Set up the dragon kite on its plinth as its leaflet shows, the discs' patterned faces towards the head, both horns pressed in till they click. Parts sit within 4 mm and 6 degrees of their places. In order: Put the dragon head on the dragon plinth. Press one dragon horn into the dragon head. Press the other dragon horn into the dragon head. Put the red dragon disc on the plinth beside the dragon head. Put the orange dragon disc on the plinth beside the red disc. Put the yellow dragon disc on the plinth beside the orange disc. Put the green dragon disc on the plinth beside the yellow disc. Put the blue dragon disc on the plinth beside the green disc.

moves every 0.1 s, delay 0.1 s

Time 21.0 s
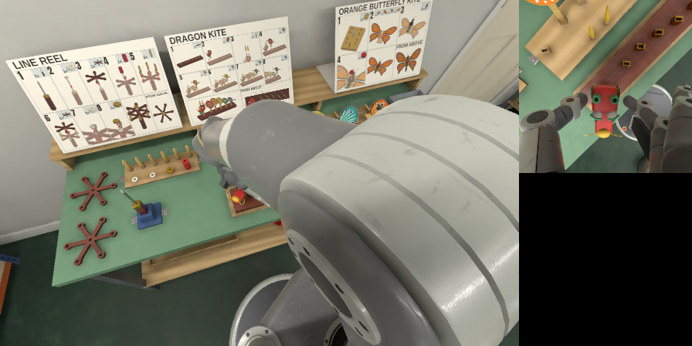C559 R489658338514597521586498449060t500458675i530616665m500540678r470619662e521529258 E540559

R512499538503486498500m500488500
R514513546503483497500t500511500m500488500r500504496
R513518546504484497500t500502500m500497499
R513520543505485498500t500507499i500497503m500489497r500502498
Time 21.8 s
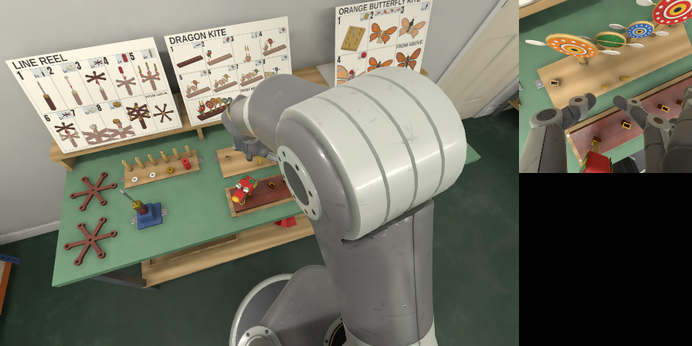C559 R498667370510593534599495486027t500473675i530622659m500522677r470621661e518538276 E540559

R501513505t500500501i500502499m500504502r500503497
R500507500m500503501r500503497
R500502499501500500500
Rr500503497
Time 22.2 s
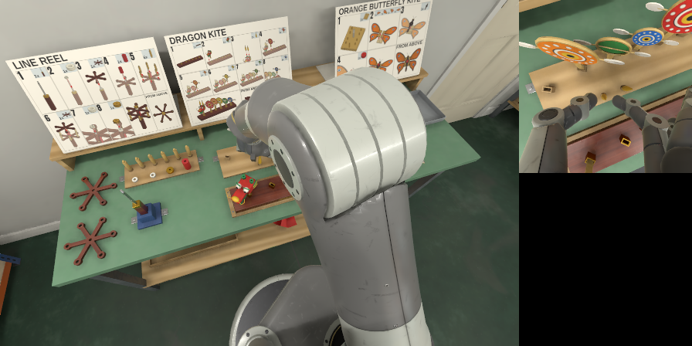C559 R499672373509593536599494490026t500474676i530625657m500523678r470619662e517541280 E540559

Rr500503497
Rr500503497
Rr500504496
R500501500
R501505500r500506495
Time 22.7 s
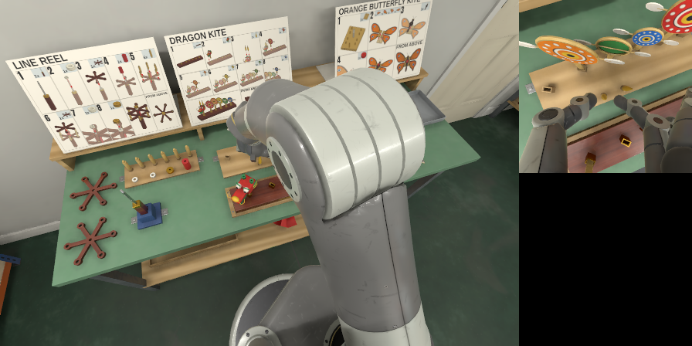C559 R499672373509593537599494490028t500473676i530625657m500524678r470615665e516541280 E540559

R501511500t500502499m500497499r500509492
R501516500t500508498i500498502m500488496r500507494
R500519500t500502499i500499500m500497499r500507494
R500520500t500508498i500498502m500489497r500504497
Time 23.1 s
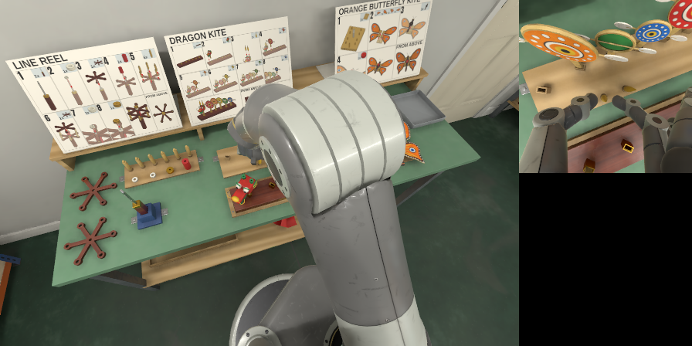C559 R499678373509593537599494490019t500477675i530624658m500518676r470619662e515543282 E540559

R500517500t500500501i500501499m500503502r500505495
R501511500t500504499i500502498m500495499r500502498
R501506499t500498501i500504496m500506502r500503497
R500503499t500498501
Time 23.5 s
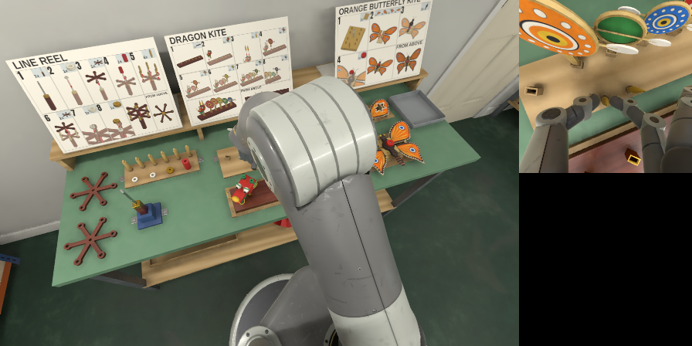C559 R499684374509593537599494490013t500479675i530621660m500516676r470623658e512547285 E540559

Ri500505496m500505502
hold
Rt500504501i500503497m500496501
Rm500495500
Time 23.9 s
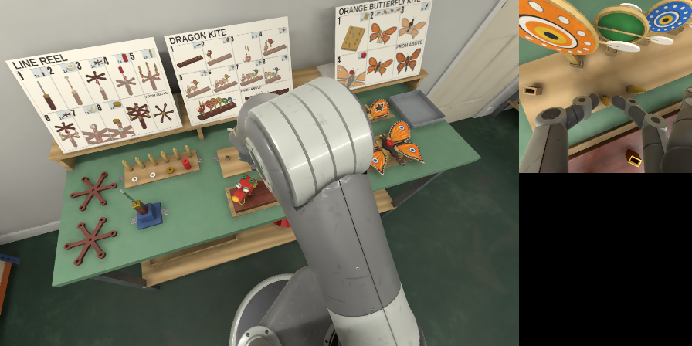C559 R499685373509593537599494490020t500478676i530624657m500521678r470625657e511547285 E540559

Rt500505500m500494500
Rt500506500m500494500
Rt500506500m500495500
Rt500503499m500494498r500499501
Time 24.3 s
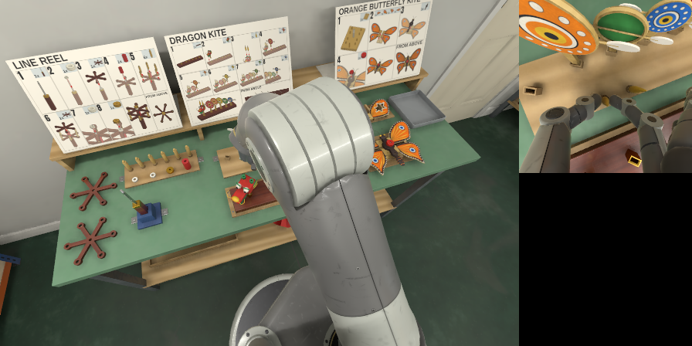C559 R499685373509593537599494490009t500483677i530625657m500515679r470625657e511547285 E540559

Rt500509495i500495505m500484492r500494505
Rt500516492i500493506m500473486r500493506
Rt500518491i500493506m500472485r500493506
Rt500519492i500492506m500472486r500492506
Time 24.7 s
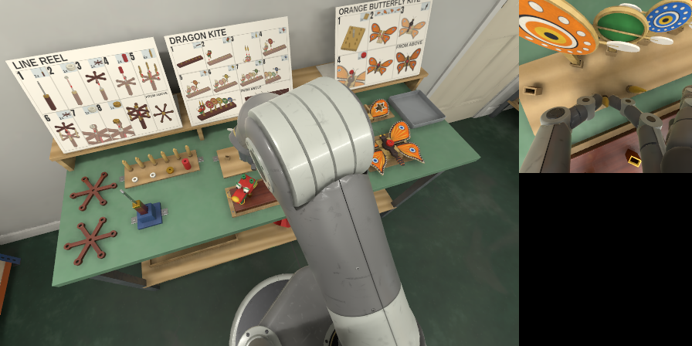C559 R499685373509593537599494490007t500484676i530620661m500513678r470620661e511547285 E540559

Ri500492506r500492506
Ri500492506r500492506
Rt500518492i500492505r500492505
Ri500492505r500492505
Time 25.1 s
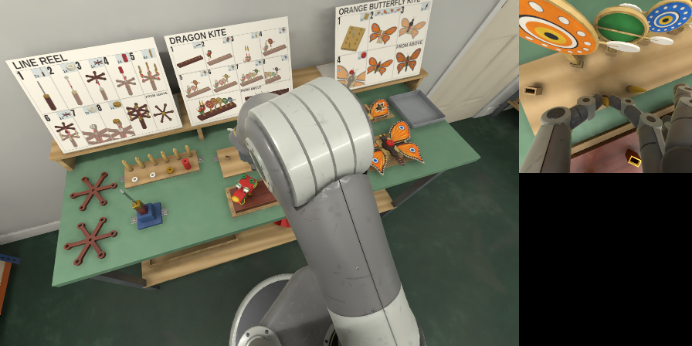C559 R499685373509593537599494490006t500484675i530610668m500513678r470610669e511547285 E540559

R500498500i500492505r500492505
R500494500i500492505r500492505
R500488499
R500477497500499500500
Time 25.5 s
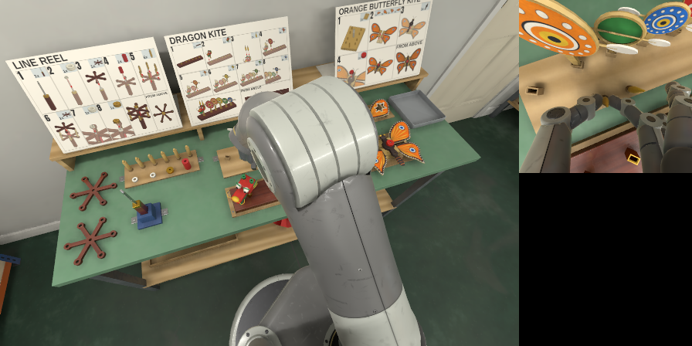C559 R499683373509593537599494490006t500484675i530602674m500513678r470601674e512546284 E540559

R499468494500497500500
R498462484499492499500
R497462474499487499500
R496467468499484500500
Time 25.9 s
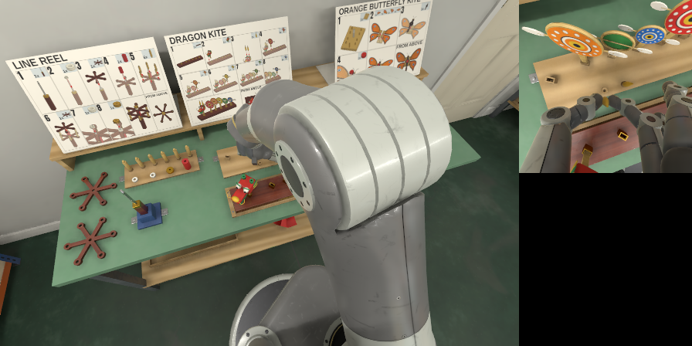C559 R498666367505593538600493502006t500484675i530599675m500513678r470599675e521535273 E540559

R495472466499482500500
R494476466500482500500
R494478466500482500500
R495479465500482500500
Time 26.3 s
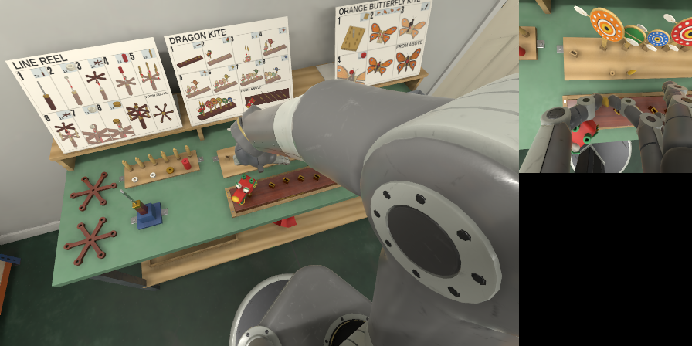C559 R496656353496592538596493527006t500484675i530599675m500513678r470599675e530528262 E540559

R495481466500483500500
R495486470501484499500
R496491476501487499500
R497500485500492500500
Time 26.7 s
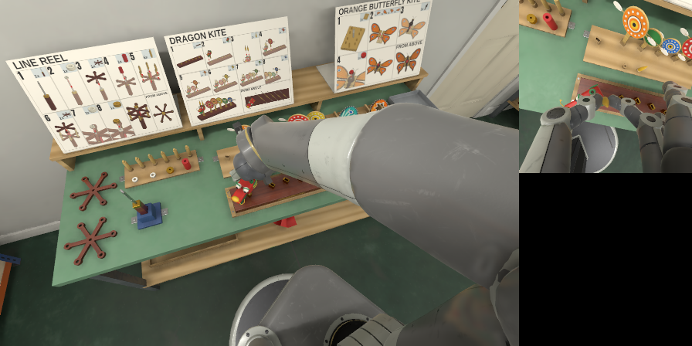C559 R494648339487591538586491550006t500484675i530599675m500513678r470599675e540523248 E540559

R499506493
R499506498
hold
hold
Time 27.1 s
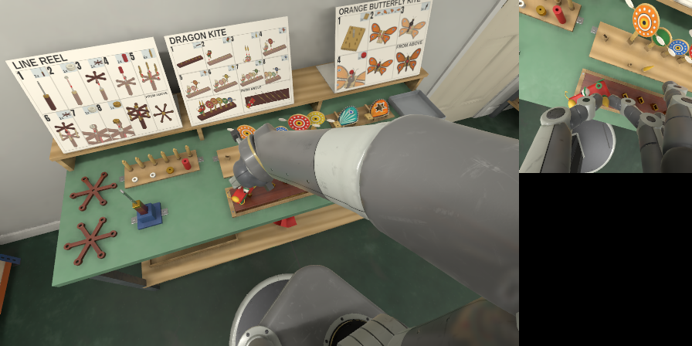C559 R493650336486592538584491554006t500484675i530599675m500513678r470599675e541522246 E540559

hold
hold
R501502501
R501504501500499499500
R500505501
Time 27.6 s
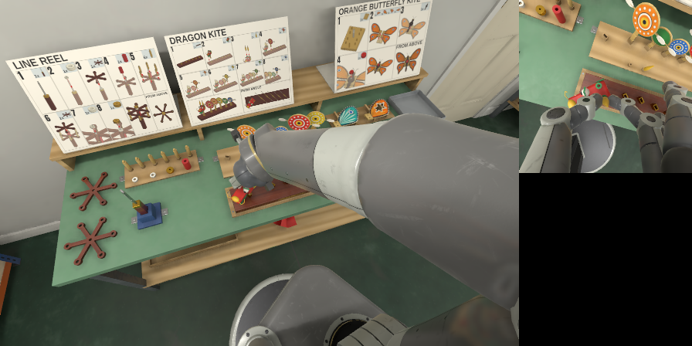C559 R493651336486592537583491554006t500484675i530599675m500513678r470599675e541522247 E540559

R500505500500500499500
R500505500
R500505500
R501505500
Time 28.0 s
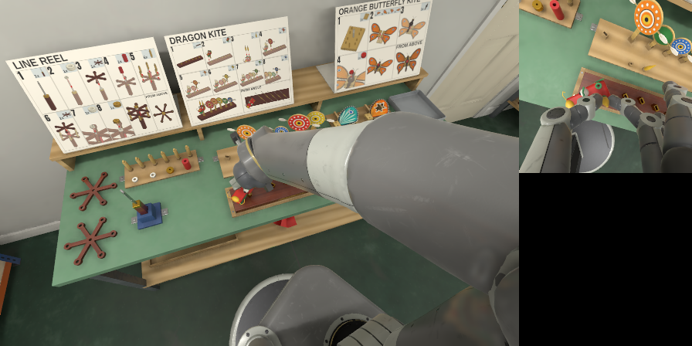C559 R493653337487592537583490554006t500484675i530599675m500513678r470599675e540523248 E540559

R501505500
hold
hold
hold
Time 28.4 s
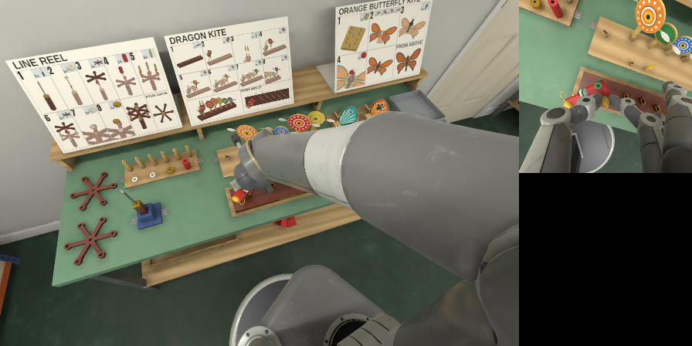C559 R493654337487592537583490554006t500484675i530599675m500513678r470599675e539523249 E540559

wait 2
R500501500
R500502500
R500503500
R500505500
R500506500
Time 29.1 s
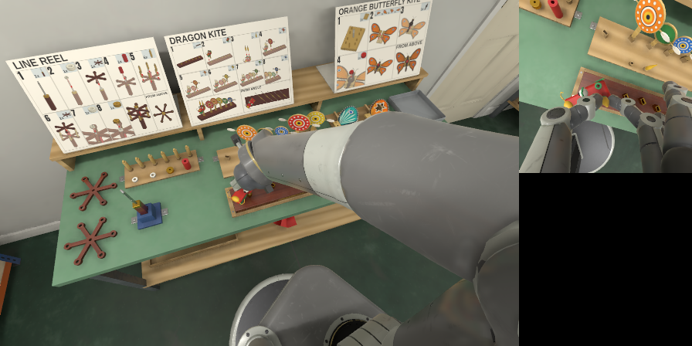C559 R493655337487592537583490554006t500484675i530599675m500513678r470599675e539523250 E540559

R500507500
R500508500
R500508500
hold
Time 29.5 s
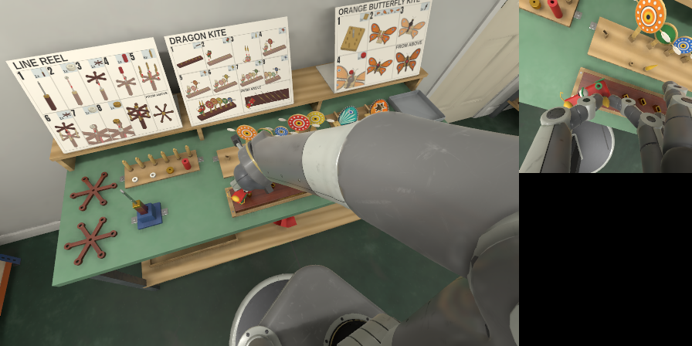C559 R493655337486592538583490554006t500485675i530599675m500514678r470599675e539523250 E540559

hold
R500507499t500509497m500485494
R500505499t500499500m500499500
R500504500t500498500m500501500
R500503500t500497500m500502500
R500500501t500496500m500503500
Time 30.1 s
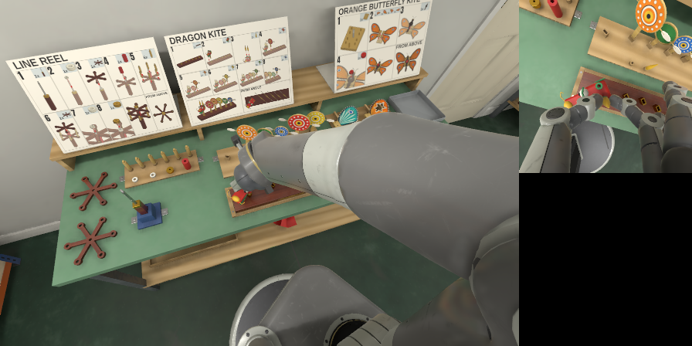C559 R493656337487592537583490554009t500484675i530599675m500516678r470599675e539523250 E540559

R500497500t500493500i500507496m500506500r500507496
R500493500t500493500i500514491m500506500r500514491
R500487500t500495501i500514491m500504500r500515491
R500477499i500514491r500514490
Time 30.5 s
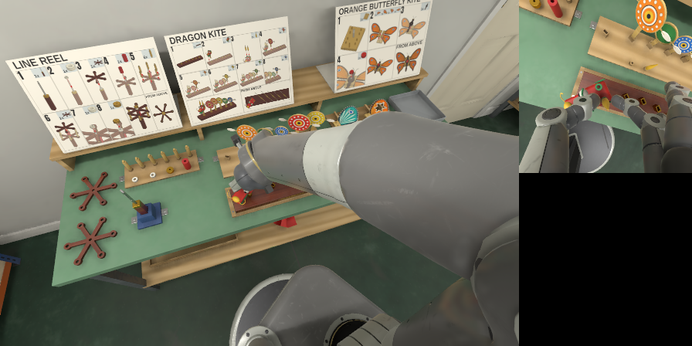C559 R493654337487592537583490554021t500477675i530608670m500521678r470607670e540523248 E540559

R501468501500501500500t500497501i500513490m500503500r500513490
R505465510499505500500i500510492r500510492
R509470521498509500500t500498500m500502500r500507494
R513492530498513500500i500505496
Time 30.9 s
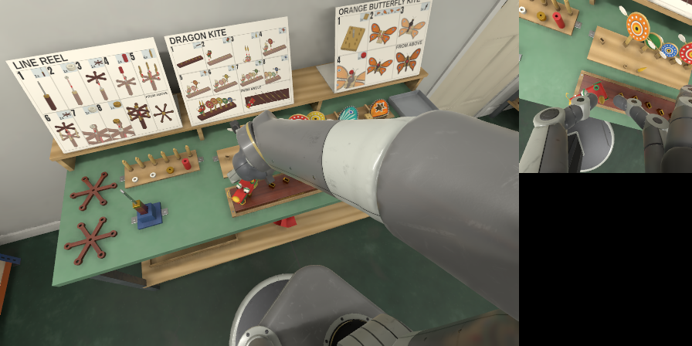C559 R494642339488592538585490551026t500475676i530620661m500524678r470621660e543521243 E540559

R516514536498517501500r500501499
R517528538499518501500r500503497
R518532537500517500500i500502498
R517533536501517500500
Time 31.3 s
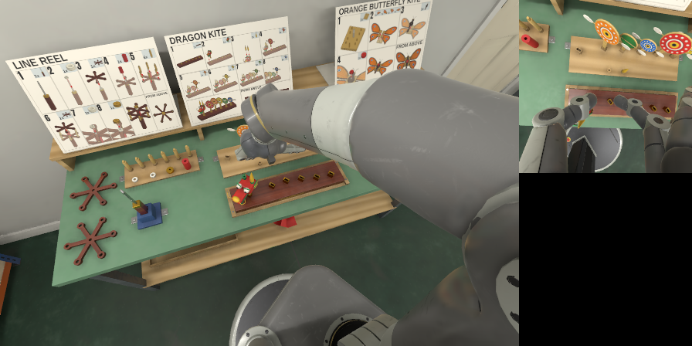C559 R501645353496593536595493530028t500473676i530623658m500524678r470622660e539524254 E540559

R516534535501517501500
R515533533501516501500
R514530530502514500500
R511527524502511500500
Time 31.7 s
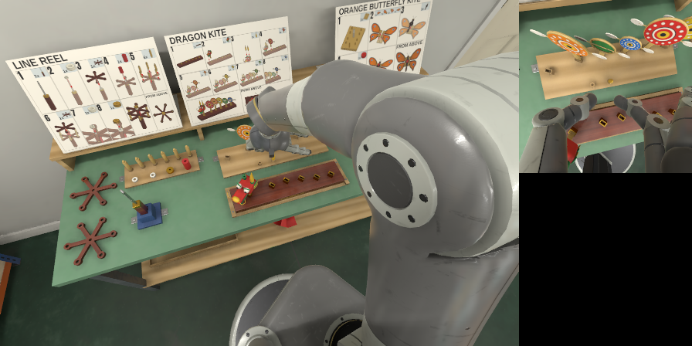C559 R508660369504593536600494504028t500473676i530623659m500524678r470622659e530532272 E540559

R508524518502509500500
R505519510501505500500
R502513503
R501507500501500500500
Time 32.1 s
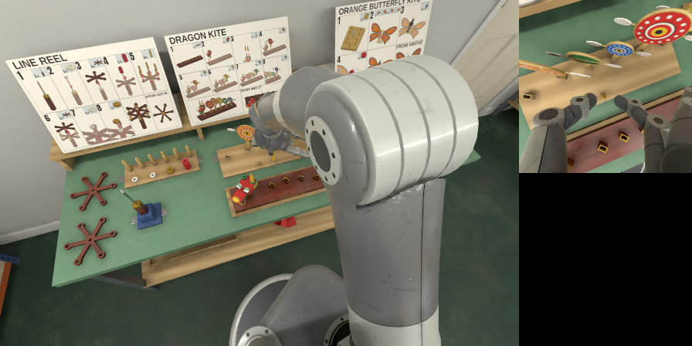C559 R512670378509593536599494491028t500473676i530623659m500524678r470622659e525539282 E540559

hold
hold
hold
R500503499
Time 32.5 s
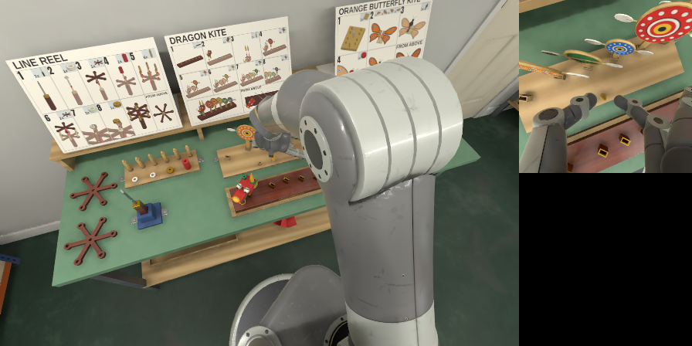C559 R512672378509593537599494491028t500473676i530623659m500524678r470622659e524540283 E540559

R500508499500501500500t500504500i500502498m500496500r500503497
R500514499t500505499i500501499m500493498r500502498
R500518500t500503500i500502498m500497500r500503497
R501520500t500505499i500501499m500493498r500502498
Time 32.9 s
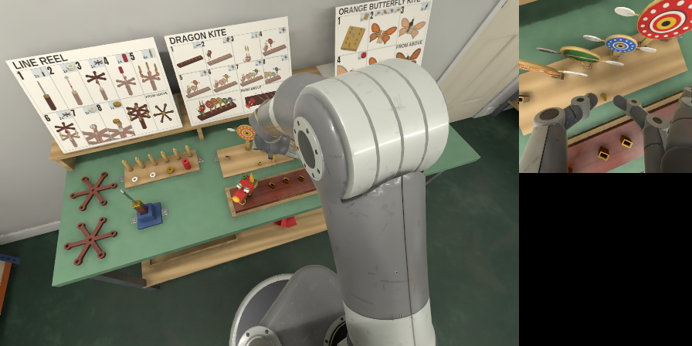C559 R512677378510593537599494490021t500476676i530622659m500520677r470621660e521543285 E540559

R501519500t500511497i500498502m500485495r500499501
R500514500t500502499i500503497m500497499r500503497
R499509500t500498501i500504496m500505502r500505496
R500505499t500494502m500509504
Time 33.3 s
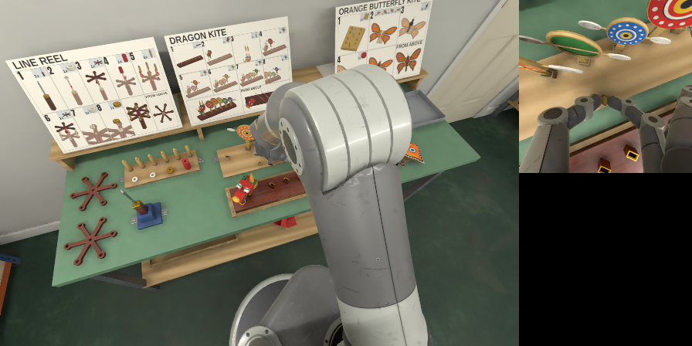C559 R512684378510593537599494490009t500482674i530621661m500514675r470620661e519546288 E540559

Ri500505496m500507503
Rt500498501i500503497m500503501
Rt500504500i500503497m500495500
R500500500t500505500
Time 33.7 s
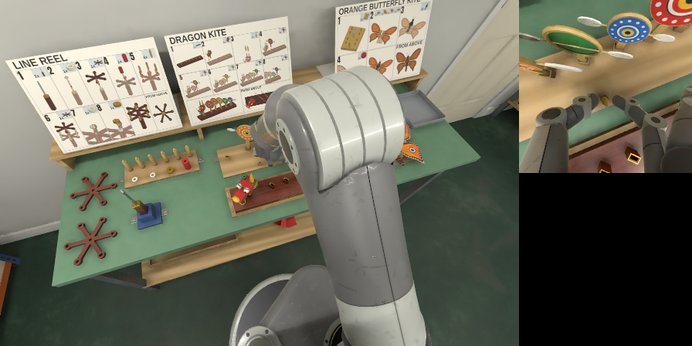C559 R512685378510593537599494490021t500477676i530623658m500521679r470625657e519546289 E540559

Rt500506500m500494500
Rt500505500m500494500
Rt500505500m500494500
Rt500503499m500494498r500499501
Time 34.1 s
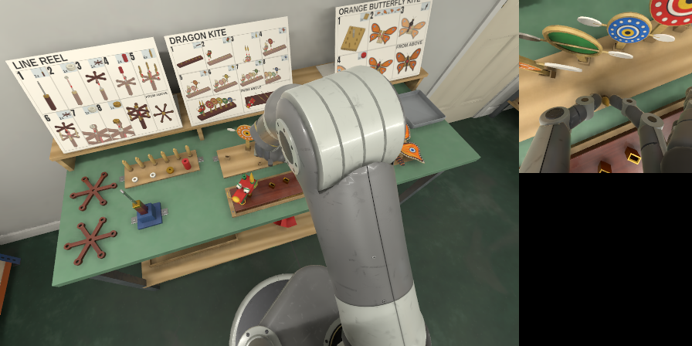C559 R512685378510593537599494490009t500483676i530624657m500515679r470625657e519546289 E540559

Rt500510495i500495504m500484492r500495504
Rt500517492i500493506m500474486r500493506
Rt500519491i500492506m500472485r500493506
Ri500492506m500472486r500492506
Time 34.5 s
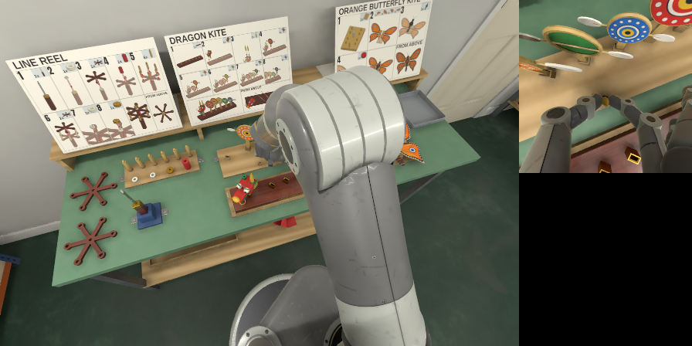C559 R512685378510593537599494490006t500484676i530620661m500513678r470620661e519546289 E540559

Ri500492506r500492506
Ri500492505r500492506
Ri500492505r500492505
R500499500i500492505r500492505
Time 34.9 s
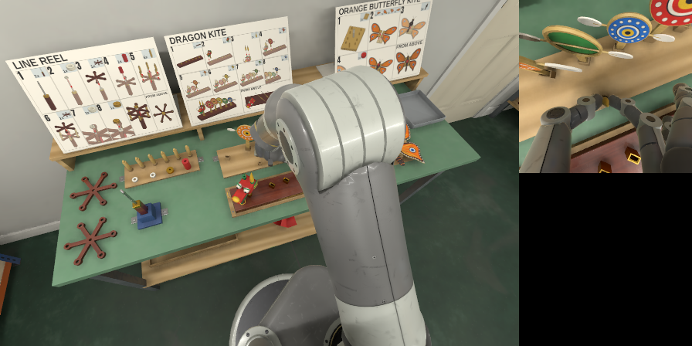C559 R512685378510593537599494490006t500484675i530610668m500513678r470611668e519546289 E540559

R500495500i500492505r500492505
R499488499i500492505r500492504
R498478496500498500500i500491504
R495471491499495500500e516482483
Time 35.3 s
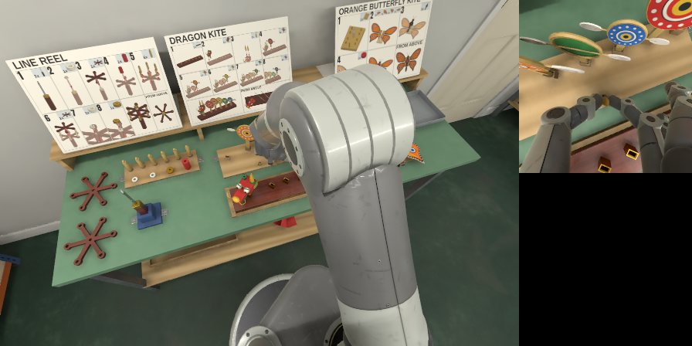C559 R512679377509593537599494491006t500484675i530600674m500513678r470600674e521543285 E540559

R490469483499489500500i500495502r500495502e520479479
R485471476499484499500e521478476
R482474473499483499500e520481476
R481478473498483500500e518484477
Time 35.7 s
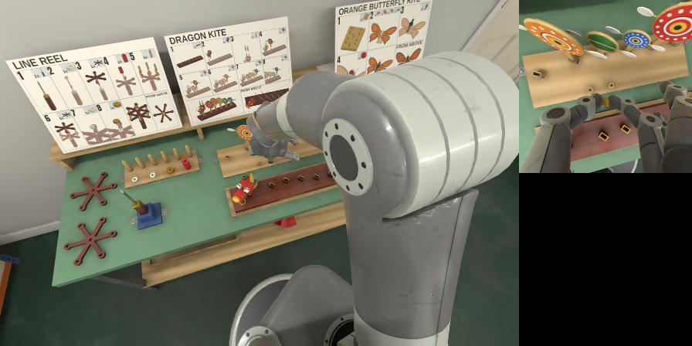C559 R506666367502593537599493513006t500484675i530595676m500513678r470596676e530534275 E540559

R482479473499482500500
R482479473500482500500
R482479472500482500500
R482480473500483501500
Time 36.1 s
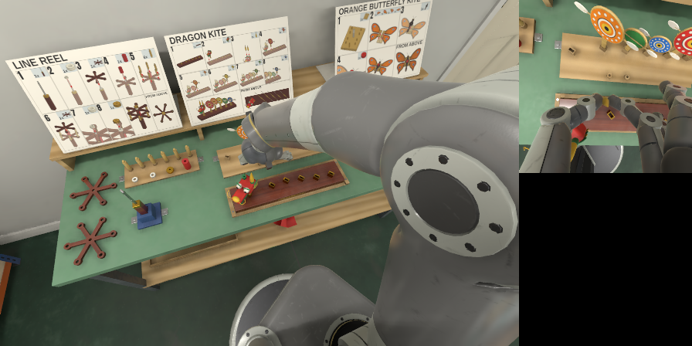C559 R498658356493593537593492536006t500484675i530595676m500513678r470595676e535529267 E540559

R482480473500483501500
R482481474501483500500
R484486477501485500500
R487492481501487500500
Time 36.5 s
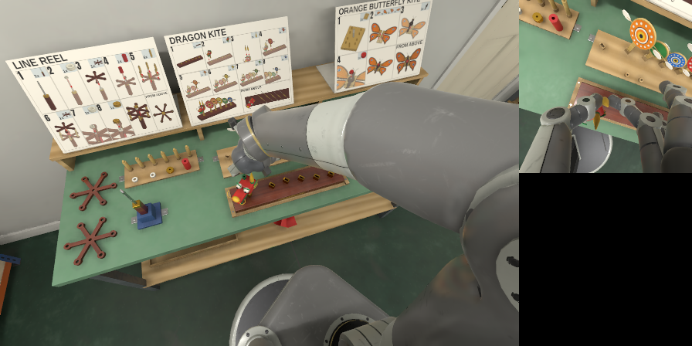C559 R490649343483592536579491561006t500484675i530595676m500513678r470595676e541523253 E540559

R492500489500492501500
R497507495500497501500
R499506499
hold
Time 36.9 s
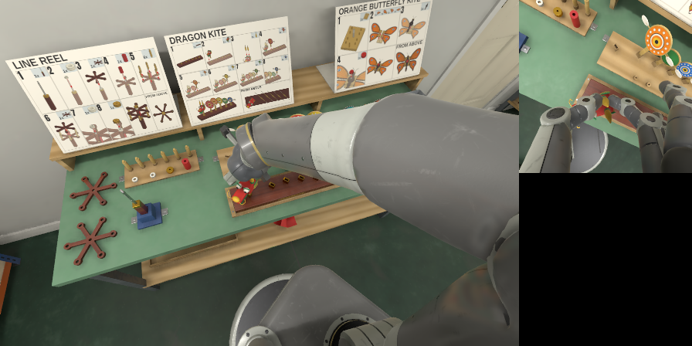C559 R487650340480592535574491567006t500484675i530595676m500513678r470595676e542523251 E540559

hold
R500500500
hold
hold
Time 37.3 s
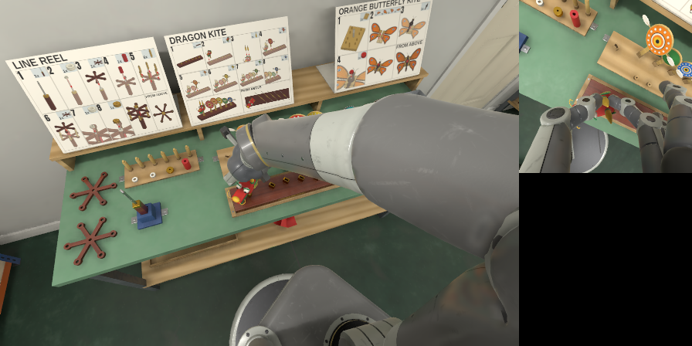C559 R487650340480592535574491567006t500484675i530595676m500513678r470595676e542523252 E540559

R500501500
R500503499501500499500
R501504499
R501504499501501499500
R501505500
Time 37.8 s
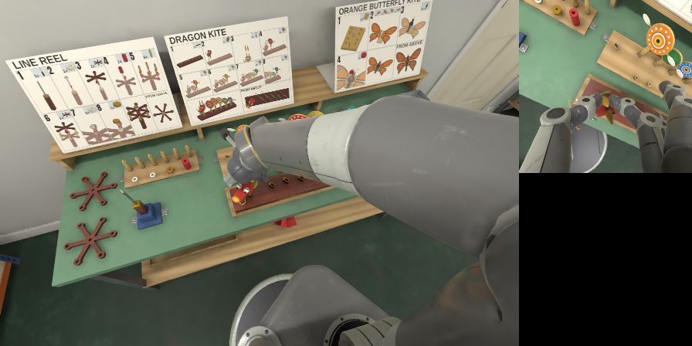C559 R487651340481591536574490566006t500484675i530595676m500513678r470595676e541523253 E540559

R500505500
R500504500
R500504500
R500503500
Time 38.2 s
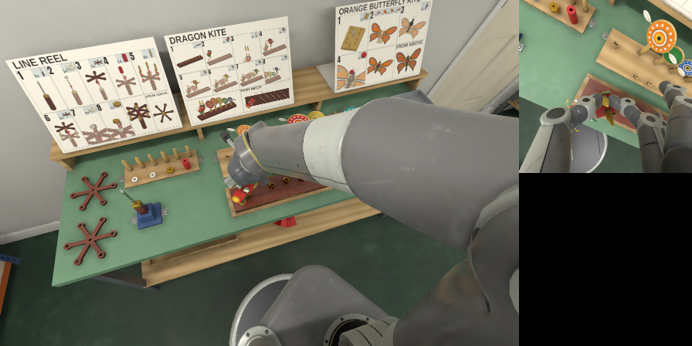C559 R487653340481591536575489566006t500484675i530595676m500513678r470595676e541524253 E540559

hold
hold
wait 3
R499500500
hold
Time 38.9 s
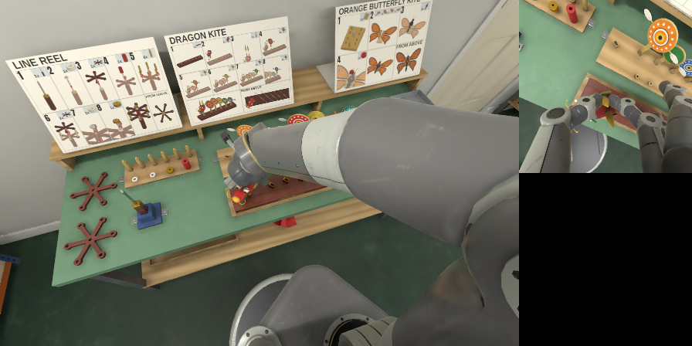C559 R487654340481591536574489566006t500484675i530595676m500513678r470595676e540524254 E540559

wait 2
R500501500
R500502500
R500503500
R501504500
